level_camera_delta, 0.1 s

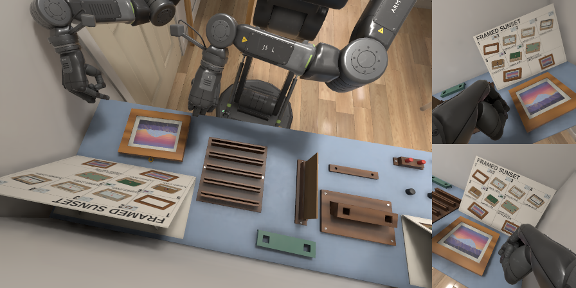R -331 531 351, 31 95 -4, -13 0 -99, 0, tips 21 44 80, 17 48 124, 6 44 74, -10 40 66, -22 39 60. L -69 532 314, -31 95 4, 14 0 99, 0, tips 21 -44 80, 17 -48 124, 6 -44 74, -10 -40 67, -23 -39 60. Base. Camera 1446, 1 94 35, 100 -1 0

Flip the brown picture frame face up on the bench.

done
